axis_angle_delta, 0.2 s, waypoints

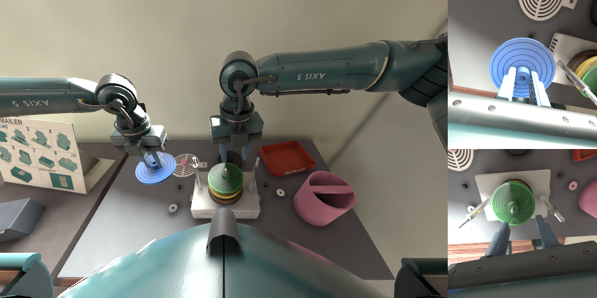R 378 -28 254, 0 -1 -100, 16 -99 1, 45. L 383 203 216, 0 0 -100, 0 -100 0, 24. Base. Head 0 46. Camera 110 0 557, 70 0 -72, 0 -100 0

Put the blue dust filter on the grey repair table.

right position: 0.2 1.9 -2.4; rotation: 0.06 0.02 -1.00 7.9
left position: 0.1 2.6 -4.4; rotation: 0.27 -0.75 -0.61 0.1; gripper: 0.0
base: 0.0 0.0 0.0
